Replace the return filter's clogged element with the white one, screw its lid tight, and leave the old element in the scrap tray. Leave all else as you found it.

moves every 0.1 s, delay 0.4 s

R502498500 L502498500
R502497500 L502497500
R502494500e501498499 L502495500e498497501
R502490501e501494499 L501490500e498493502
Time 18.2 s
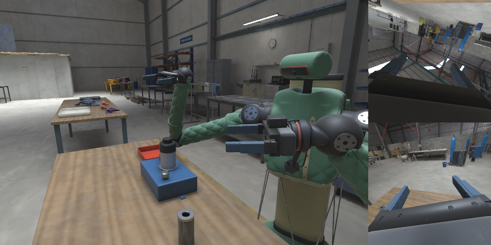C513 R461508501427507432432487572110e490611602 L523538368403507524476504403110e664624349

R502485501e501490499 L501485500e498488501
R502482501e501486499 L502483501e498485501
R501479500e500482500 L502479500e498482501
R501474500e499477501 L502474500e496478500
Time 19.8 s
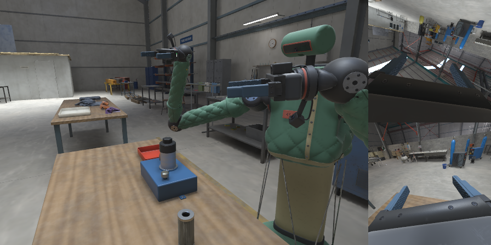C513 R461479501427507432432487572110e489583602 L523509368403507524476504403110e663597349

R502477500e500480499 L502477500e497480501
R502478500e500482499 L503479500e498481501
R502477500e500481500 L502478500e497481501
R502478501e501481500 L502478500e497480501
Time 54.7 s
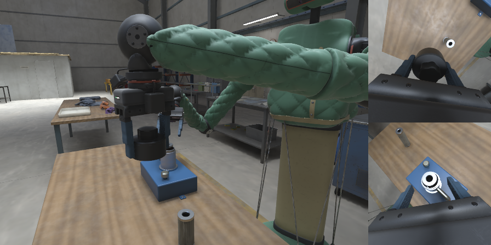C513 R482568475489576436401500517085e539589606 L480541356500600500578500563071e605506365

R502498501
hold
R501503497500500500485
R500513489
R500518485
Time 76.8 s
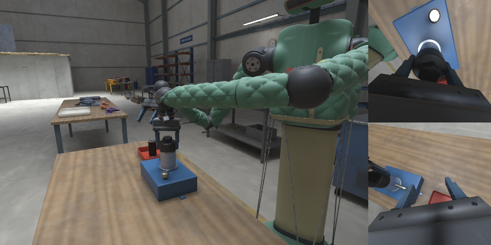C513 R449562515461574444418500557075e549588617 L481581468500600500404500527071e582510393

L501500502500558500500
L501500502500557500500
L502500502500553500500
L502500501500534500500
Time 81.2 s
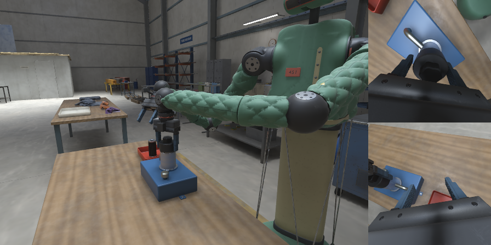C513 R449562515461574444418500557075e549588617 L481581468500600500583500445073e585529396

L501498501500524501500
L501498501500544501500
L501498501500554501500
L501498501500557500500
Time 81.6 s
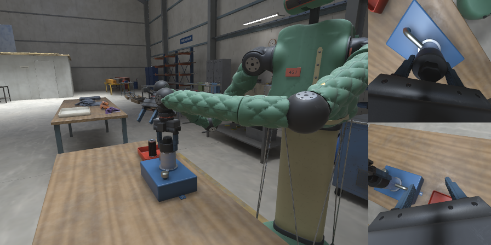C513 R449562515461574444418500557075e549588617 L481581468500600500583500444072e585529396

L501498501500556500500e494490504
L501498501500555500500
L501498501500557500500
L501498501500557500500
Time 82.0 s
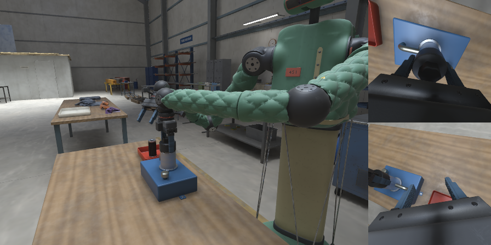C513 R449562515461574444418500557075e549588617 L481581468500600500533500405072e585524395

L501498501500556500500
L501498501500555500500
L501498501500556500500
L501498501500557500500e494494506
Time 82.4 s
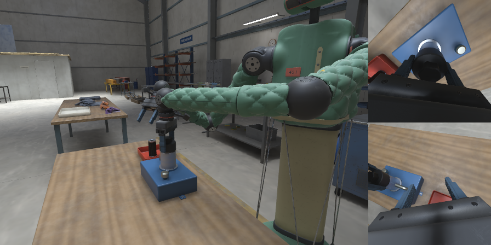C513 R449562515461574444418500557075e550588617 L481581468500600500452500412072e584518394

L501498501500557500500
L501498501500557500500
L501498501500555500500
L500498501500556500500
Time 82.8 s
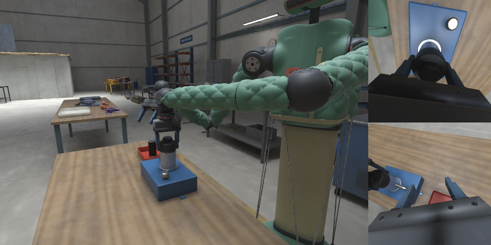C513 R449562515461574444418500557075e550588617 L481581468500600500403500476072e583513393

L500498501499557500500e495498507
L500498501499557500500
L500498501499555500500
L500498501499555500500
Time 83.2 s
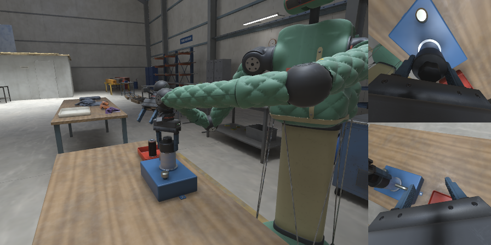C513 R449562515461574444418500557075e550588617 L481582468500600500417500556072e582509393

L500498501499556500500
L500498501499553500500
L500497501499534500500
hold
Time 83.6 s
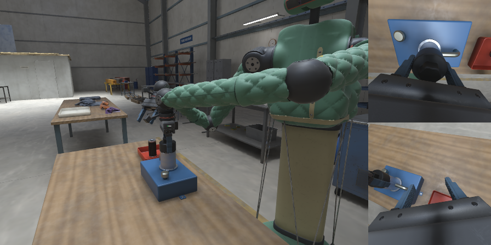C513 R449562515461574444418500557075e549588617 L481582468500600500486500599072e582507393

hold
hold
L500497501500500501514
L500497501500500501511
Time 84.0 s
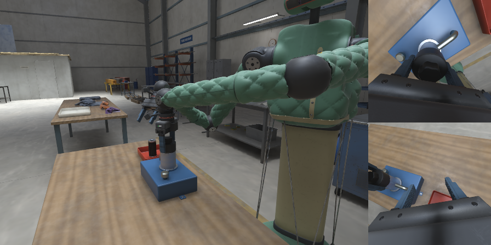C513 R449562515461574444418500557075e549588617 L481582468500600500545500589072e581504393

hold
hold
L502499499499487500500
L502499499500465500500
L502498500500449500500
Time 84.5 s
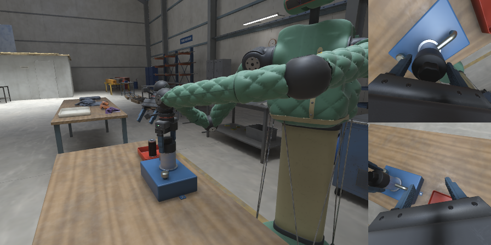C513 R449562515461574444418500557075e549588617 L481581469500600500546500589086e581504393

L502498500500444500500e498511506
L501498501500443500500
L501499501500443501500
L502498501500443501500
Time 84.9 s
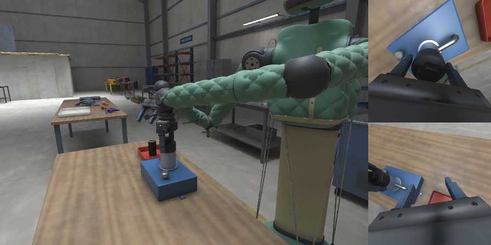C513 R449562515461574444418500557075e549588617 L481581469500600500524500597083e581505393

L502498500500445500500
L502498499500444500500e499514506
L502499500500443501500
L501499500500444501500
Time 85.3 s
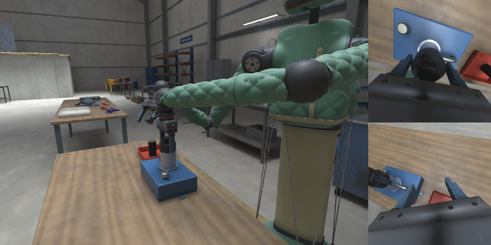C513 R449562515461574444418500557075e549588617 L481581469500600500444500583083e581507393

L501498501500443500500
L502498501501444500500
L502498501500444501500
L501498500500444501500e500516507
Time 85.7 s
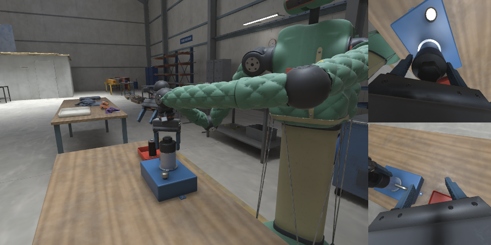C513 R449562515461574444418500557075e549588617 L481581468500600499401500515083e582511393

L501499500500443500500
L502499500500443500500
L502498500500445500500
L502498500500443501500
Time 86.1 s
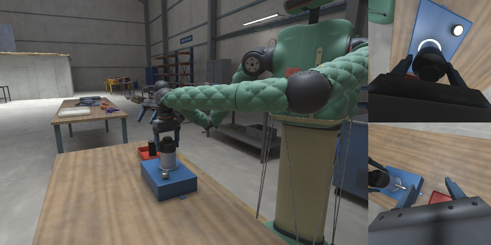C513 R449562515461574444418500557075e549588617 L481581469500600500423500437083e583515393

L501498500500444501500
L502499501500444500500
L501499500500444500500e499518511
L501498500500456500500
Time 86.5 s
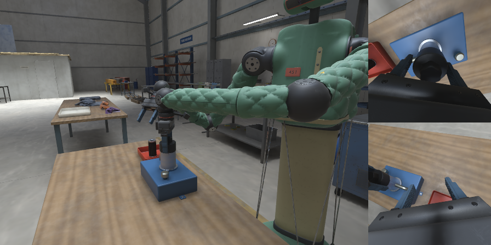C513 R449562515461574444418500557075e549588617 L481581469500600500496500400083e584521394

L502499500500479500500
hold
hold
L501498500500500500460
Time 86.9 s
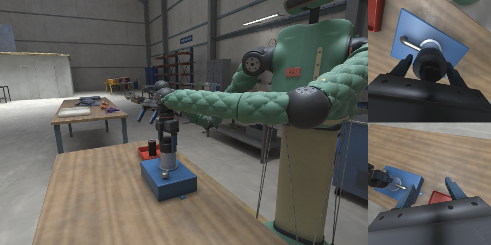C513 R449562515461574444418500557075e549588617 L481581469500600500572500430083e585526396

L501498501500500500460
L501498501500500500460
L501498501500501500490
L501498501500513500490
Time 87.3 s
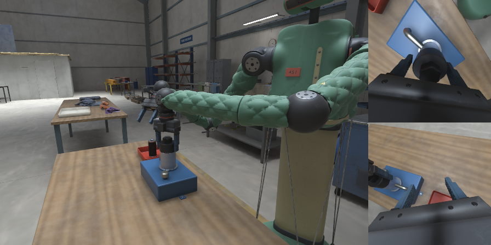C513 R449562515461574444418500557075e549588617 L481581469500600500583500445083e585528396

L501498501500535500490
L501499501500550500500
L501499501500555500500
L501499501500557500500
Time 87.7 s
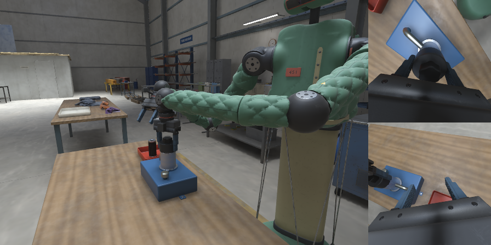C513 R449562515461574444418500557075e549588617 L481581468500600500583500445071e585528396

L501499501500556500500
L501498501500557500500e495491504
L501498501500556500500
L501498501500556500500
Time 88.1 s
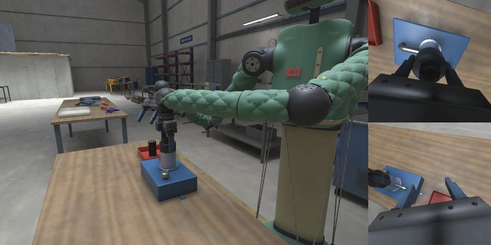C513 R449562515461574444418500557075e549588617 L481581468500600500533500406071e584523395

L501498501500556500500
L501498501500556500500
L501498501500557500500
L501498501500556500500
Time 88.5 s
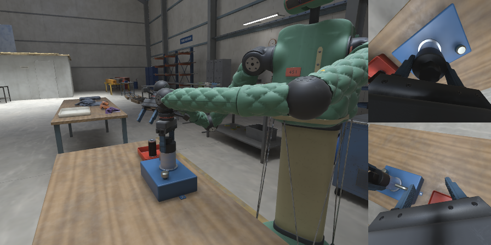C513 R449562515461574444418500557075e550588617 L481581468500600500452500412071e583517394

L501498501499556500500e495496506
L500498501499558500500
L500498501500557500500
L500498501500556500500
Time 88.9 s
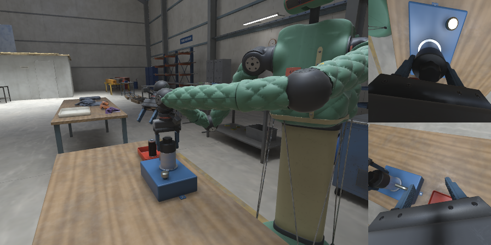C513 R449562515461574444418500557075e550588617 L481582468500600500403500476071e583512393

L500498501500556500500
L500498501500557500500
L500498501500557500500
L500498501500556500500
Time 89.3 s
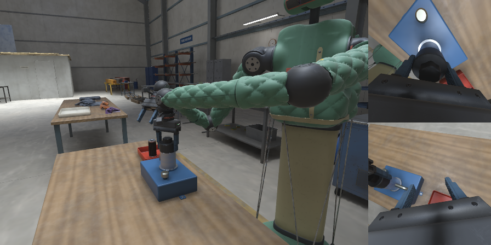C513 R449562515461574444418500557075e549588617 L481582468500600500417500556071e582509393

L500498501499556500500
L500498501499543500500
L500498501500522500500
hold
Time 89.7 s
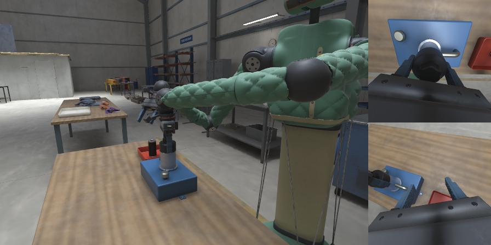C513 R449562515461574444418500557075e549588617 L481582468500600500487500599071e581506393

hold
hold
L500498501500500501514
L500498501500500501512
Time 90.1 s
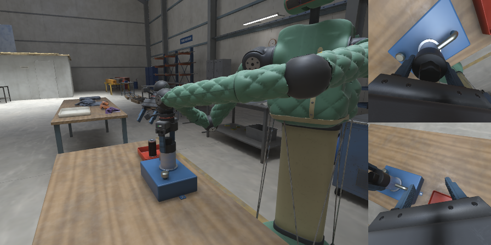C513 R449562515461574444418500557075e549588617 L481582468500600500544500590071e581504393

hold
hold
L502498500500488500500
L502498500500467500500e497511507
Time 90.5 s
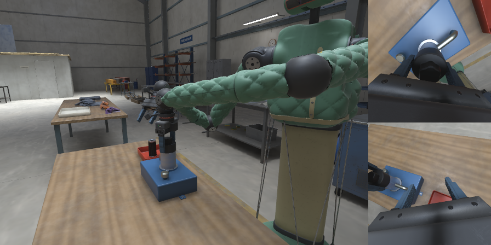C513 R449562515461574444418500557075e549588617 L481582468500600500545500589084e581504393

L502498500500451500500
L502499500500446500500
L502498500500446500500
L501498501500447500500
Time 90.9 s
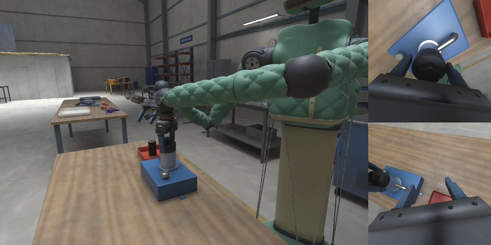C513 R449562515461574444418500557075e549588617 L481582469500600500533500594083e581504393

L501498500500446500500
L502499500500446501500
L502499500500445501500
L502498500500446500500
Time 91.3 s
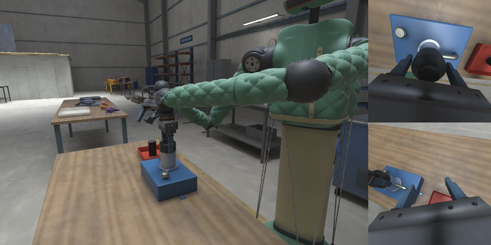C513 R449562515461574444418500557075e550588617 L481582468500600500456500590083e581507393

L501498500500447500500e498513507
L501498501500446501500
L502499501500446500500
L502498500500447500500
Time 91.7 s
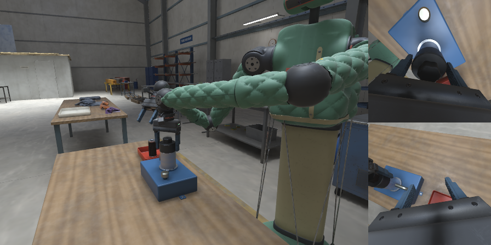C513 R449562515461574444418500557075e550588617 L481582469500600500405500530083e582509393

L501498500500447501500
L501498500500446501500
L502499500500446500500e500517508
L502499500500446500500
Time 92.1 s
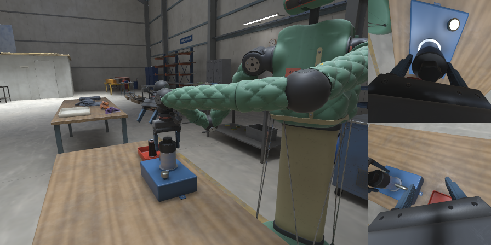C513 R449562515461574444418500557075e549588617 L481582469500600500412500453083e582513393

L501499500500446501500
L502499500500445501500
L502498501500457500500
L502498501500480500500
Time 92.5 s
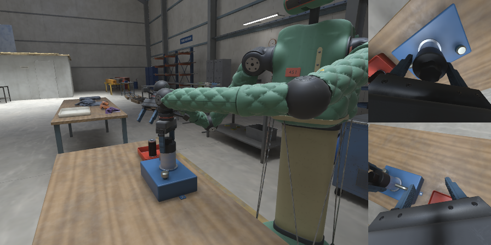C513 R449562515461574444418500557075e549588617 L481582469500600500472500404083e583518394

L501498500
hold
L501498500500500500460
L501498500500500500460
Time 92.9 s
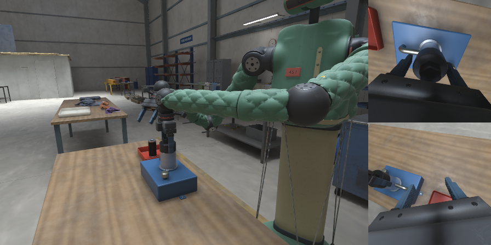C513 R449562515461574444418500557075e549588617 L481582469500600500539500408083e584523395

L502498500500500500460
L502498502500501500490
L502498502500513500490
L502498502500534500490
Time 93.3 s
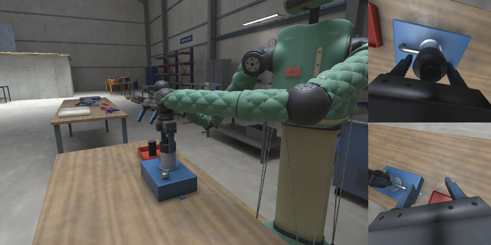C513 R449562515461574444418500557075e549588617 L481582468500600500540500408074e584523395

L502498502500549500500
L502498501500555500500
L502498501500555500500
L502498501500555500500e495494505
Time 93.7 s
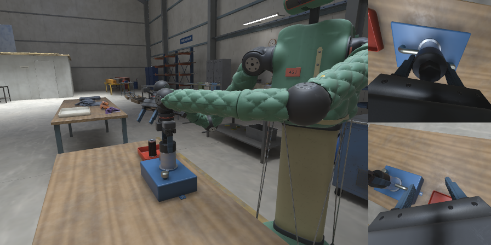C513 R449562515461574444418500557075e549588617 L481582468500600500527500404072e584522395

L502498501500554500500
L501498501500555500500
L501498501499555500500
L501498500499554500500
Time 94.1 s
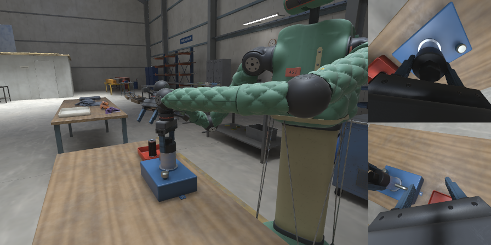C513 R449562515461574444418500557075e550588617 L481582468500600500450500413072e583517394

L501498500499555500500
L501498500499555500500
L501498500499555500500e495497506
L500498500499554500500
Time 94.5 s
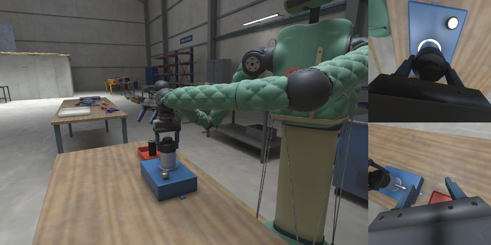C513 R449562515461574444418500557075e550588617 L481582469500600500403500476072e583513393

L500498500499555500500
L500498500499555500500
L500498500499554500500
L500498501499554500500
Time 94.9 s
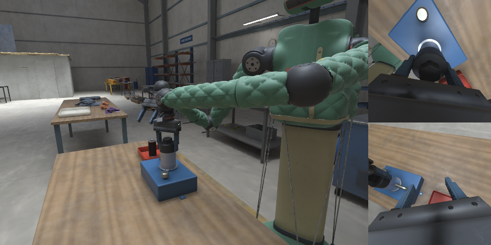C513 R449562515461574444418500557075e550588617 L481582469500600500416500554072e582510393

L499498501499549500500
L499498501499542501500
L499498501499532501500
L499498501499524501500
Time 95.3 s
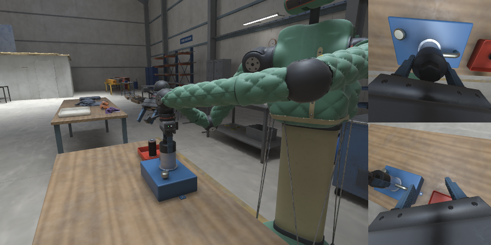C513 R449562515461574444418500557075e549588617 L482582468500600500481500598072e581507393

L501498501500517500500
L502498501500509500500
hold
hold
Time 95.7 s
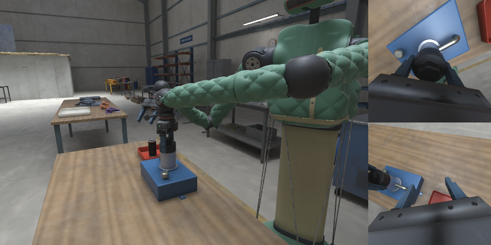C513 R449562515461574444418500557075e549588617 L481582468500600500535500594071e581504393

hold
L502498501500502500530
hold
hold
hold
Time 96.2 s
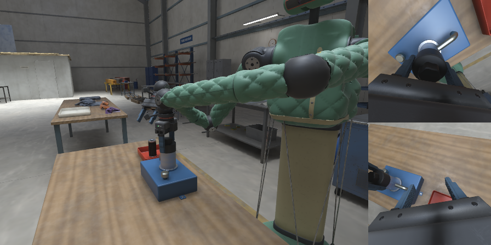C513 R449562515461574444418500557075e549588617 L481582469500600500544500590070e581504393

hold
hold
L502491499
L502477500
L502467500500500501500
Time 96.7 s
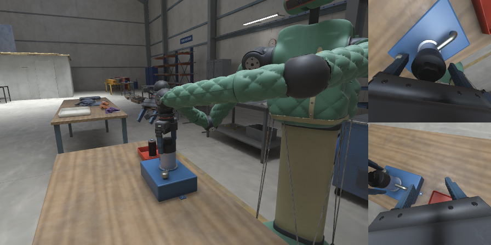C513 R449562515461574444418500557075e549588617 L481582469500600500545500589100e581504393

L502464500500500502500
L503468499501500504500
L505473499503500506500e507498490
L508478496504500508500
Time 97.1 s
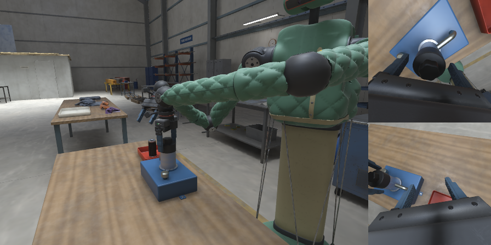C513 R449562515461574444418500557075e549588617 L481578469500600500545500589100e581502393

L513482494504500509500
L517486493504500509500
L520490492505500509500
L525492490505500511500
